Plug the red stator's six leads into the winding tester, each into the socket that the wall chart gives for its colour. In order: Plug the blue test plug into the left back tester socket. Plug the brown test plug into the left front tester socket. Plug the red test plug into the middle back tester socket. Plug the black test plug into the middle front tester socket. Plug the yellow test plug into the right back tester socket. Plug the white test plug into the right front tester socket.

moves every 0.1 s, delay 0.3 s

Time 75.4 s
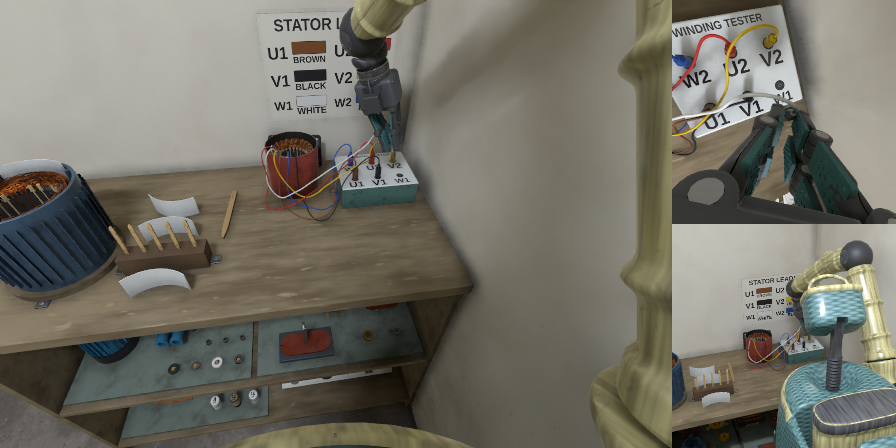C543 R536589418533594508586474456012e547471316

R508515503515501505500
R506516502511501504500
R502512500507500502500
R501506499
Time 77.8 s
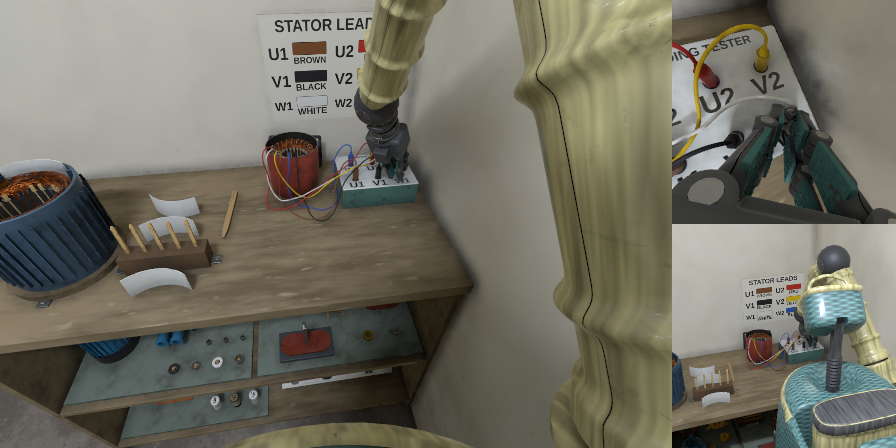C543 R541611422534587536585488448012e525476318

R502503500
R502502500
hold
hold
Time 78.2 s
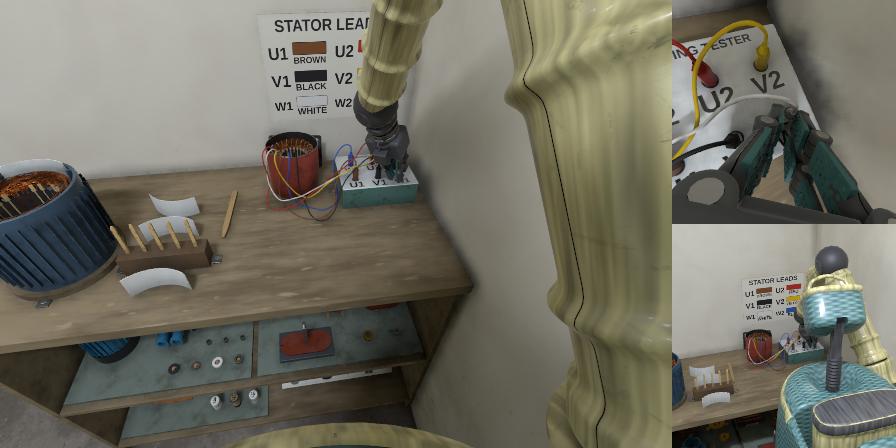C543 R541611421534587536585488448012e527476317

R500501500499501499510
R500499500499501500508
R500493500503500506500
R501488499507500511500
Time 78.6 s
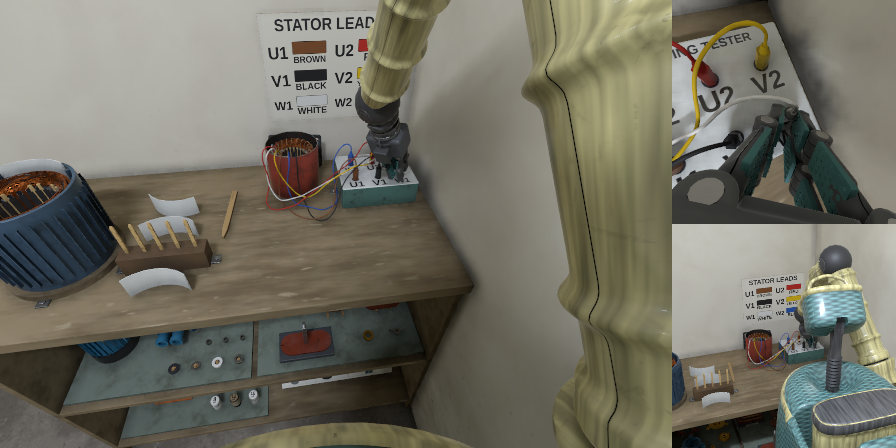C543 R541611421533588534585488448012e528476318

R502490498505500508500
R500496499502500503500
hold
hold
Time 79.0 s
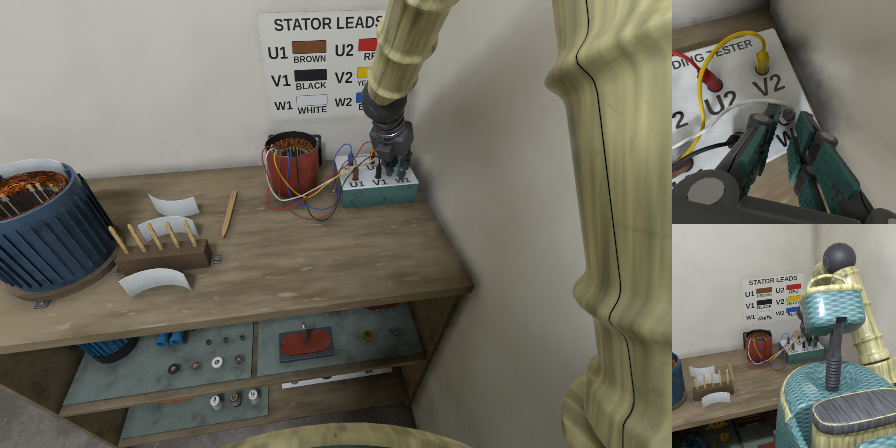C543 R541607421525588539585500447020e533472315

hold
hold
hold
R500501500500500500480
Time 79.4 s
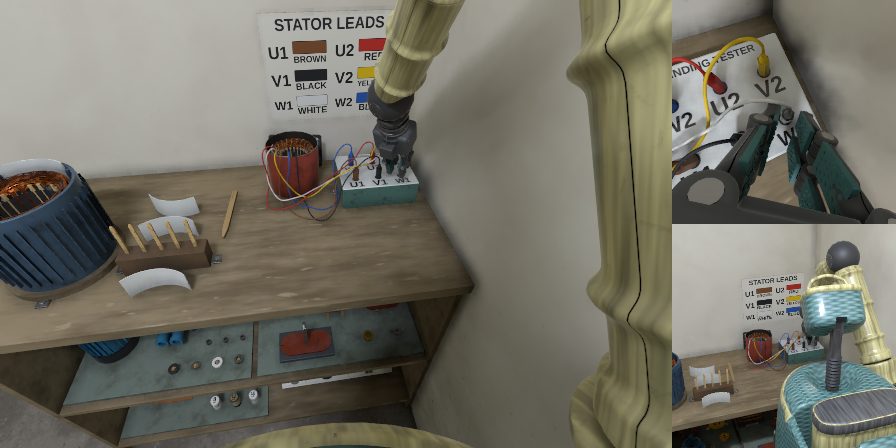C543 R541608421524588540585500447020e534472314

hold
R500504500e503502503
R500507500e502503505
R500510500499500500500e498504506
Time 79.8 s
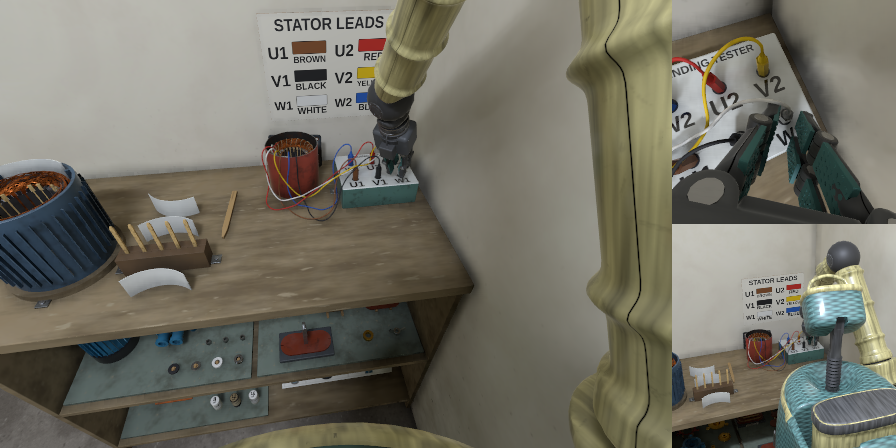C543 R542608421524589540585500447012e534472315

R500513500e497506507
R500516500e499507508
R501517500
hold
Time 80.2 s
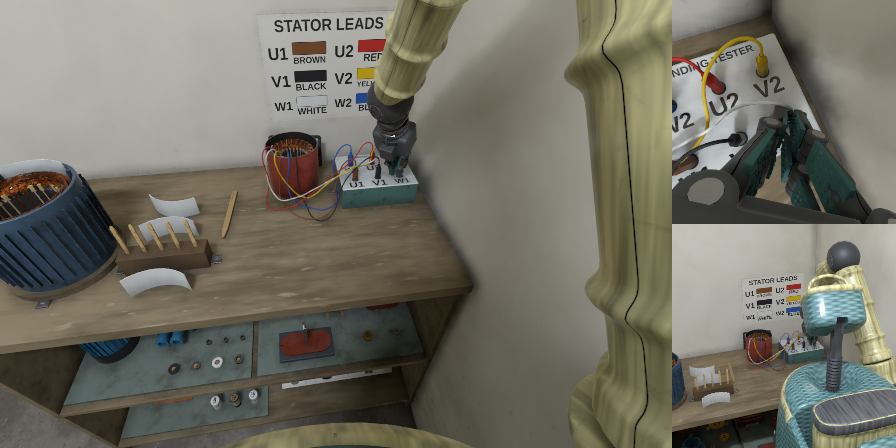C543 R541609421525588541585500447006e532473316

hold
R500508501
R500503501
R500502500
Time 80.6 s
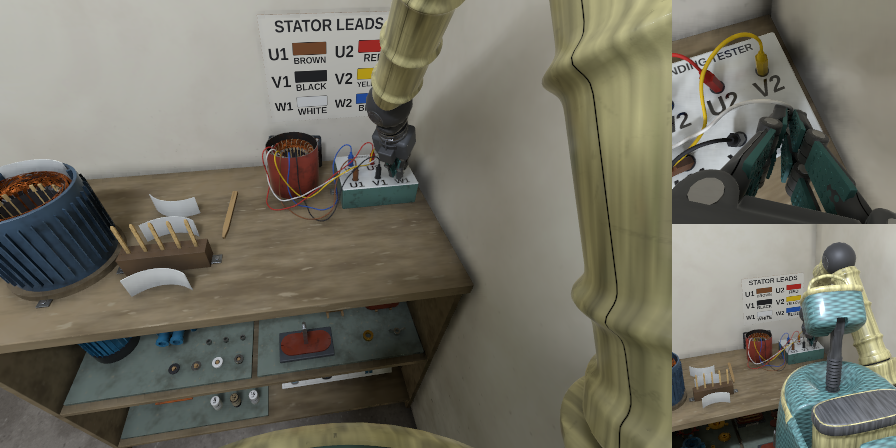C543 R542609421526587542585500447006e530473316

hold
hold
R499500500500500500500
hold
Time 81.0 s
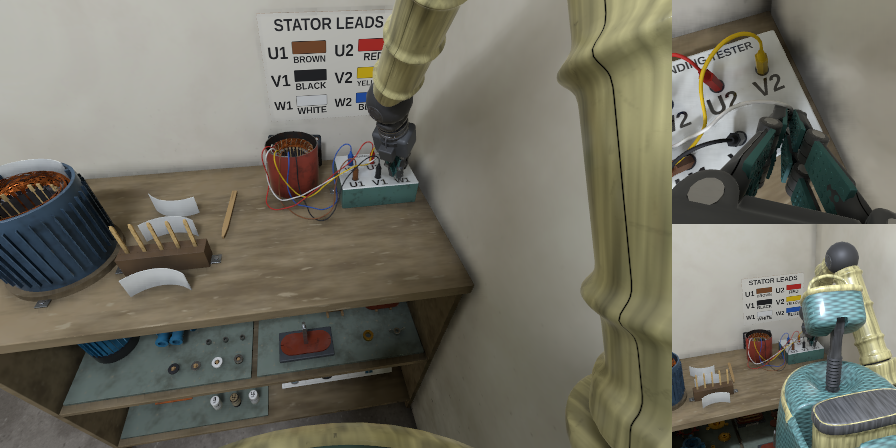C543 R541609421525588540585500447006e533472315

hold
hold
R500500500500500500530
hold
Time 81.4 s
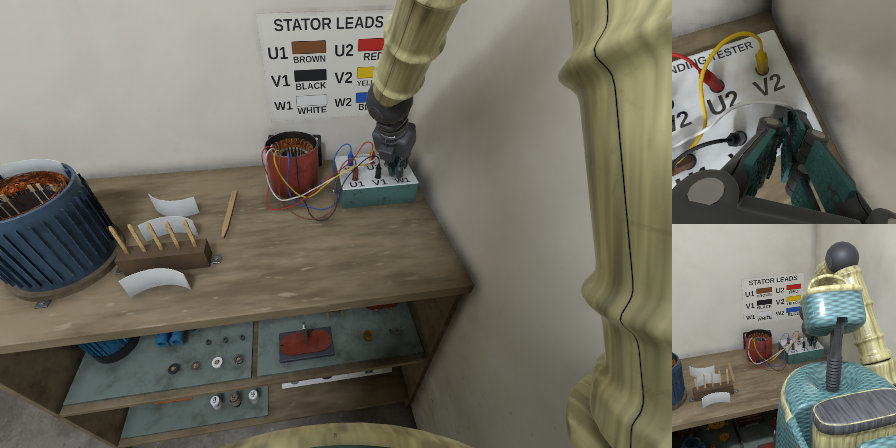C543 R541609421525588540585500447006e533472315

hold
hold
R499496499
R498488496499499500500
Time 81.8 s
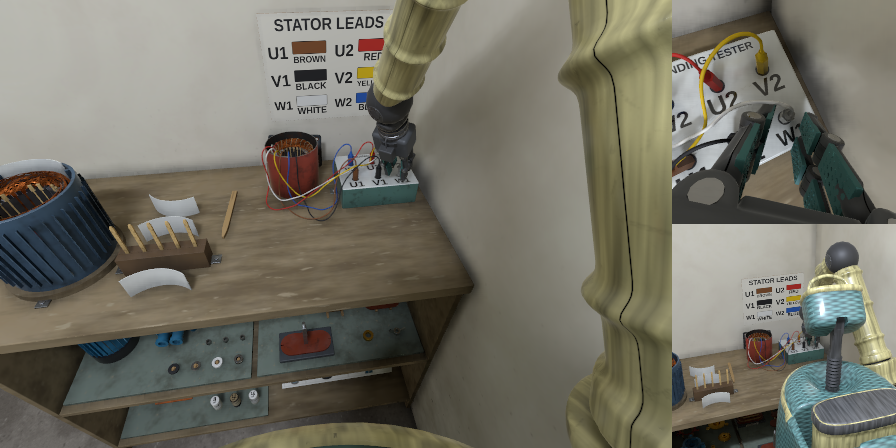C543 R541609421525588540585500447036e533472315

R498478490
R499469483
R500463476
R503463469e515476460
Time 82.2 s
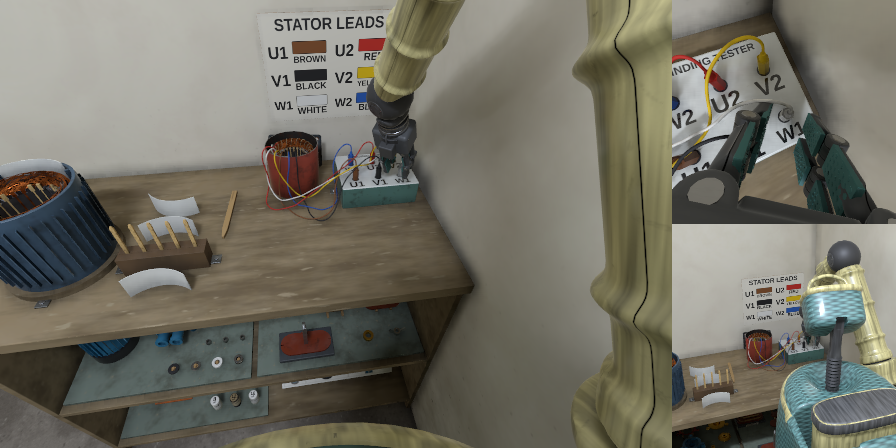C543 R541604419525589539585499448036e535469311

R506468464e516477458
R509475463e514480460
R509482466e511484465
R507488473e508489473
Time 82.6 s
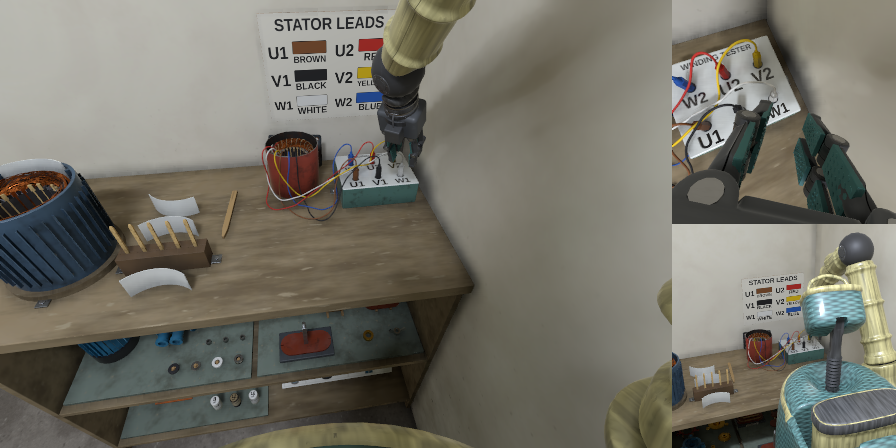C543 R542589406524589540585500448036e541459295

R505493482e506493483
R503497492
hold
hold
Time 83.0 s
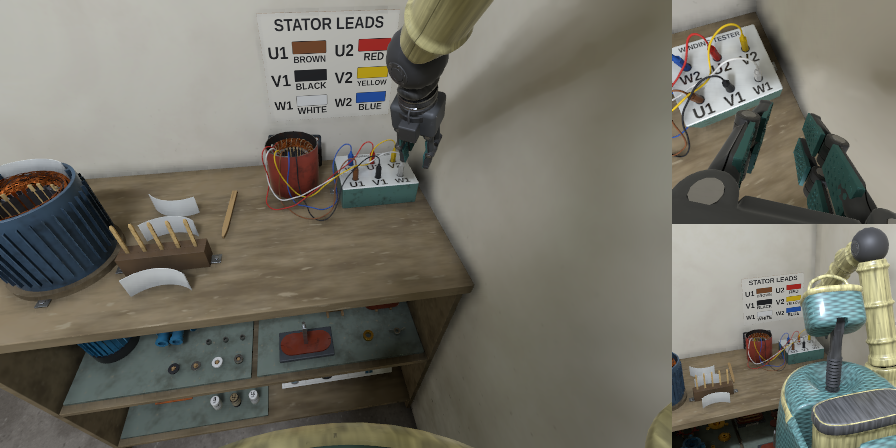C543 R545583394524589540585500448036e544454282

hold
hold
hold
hold
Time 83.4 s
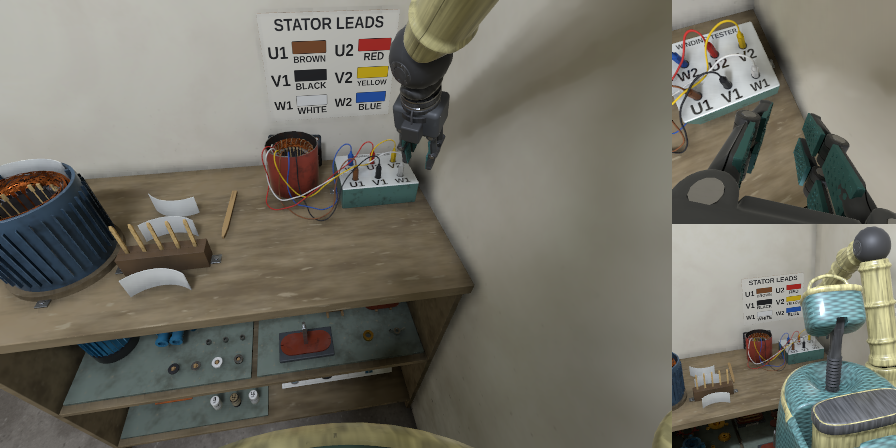C543 R546583394525589539585499448036e545454282

hold
hold
hold
hold
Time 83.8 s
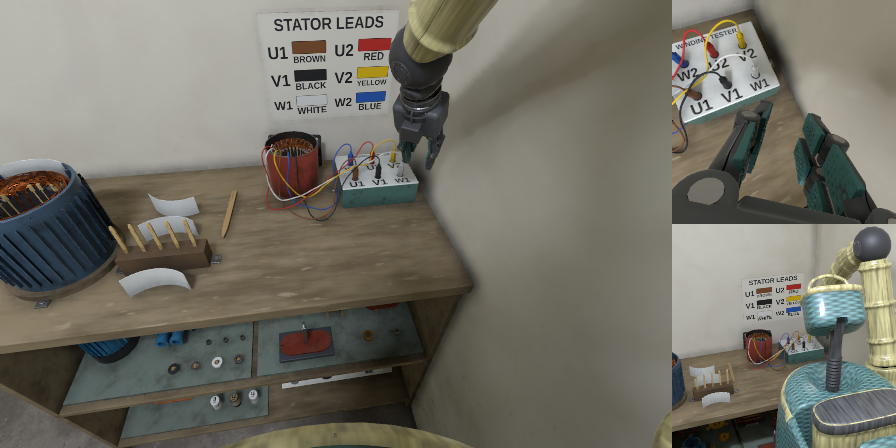C543 R546583394525589539585499448036e545454282

hold
hold
hold
hold
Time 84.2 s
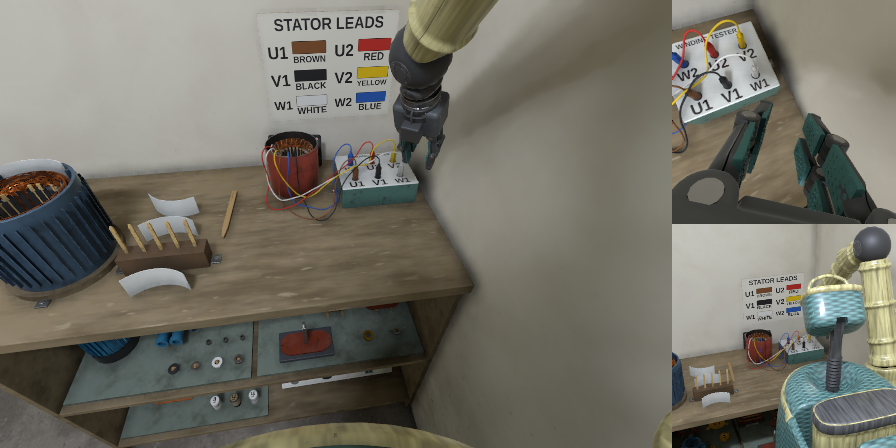C543 R546583394525589539585499448036e545454282

done
